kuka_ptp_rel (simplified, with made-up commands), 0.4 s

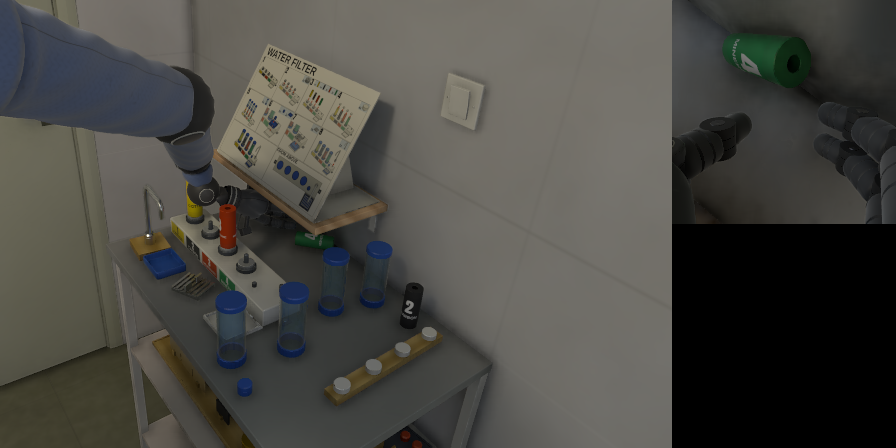R joints 69 -3 -124 33 -59 -53 57, 1065 -185 62, 63 -66 -40, 39 72 -57, 56, tips 0 -40 177, 15 38 178, -15 38 178. Torso joints 921. Base. Camera -124 -708 814, 81 28 -51, 37 -92 8

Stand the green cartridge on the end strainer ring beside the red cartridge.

PTP_REL {A1 -1.28, A2 -0.80, A3 0.82, A4 -4.11, A5 1.54, A6 -0.58, A7 0.40}
GRIP(55.9)
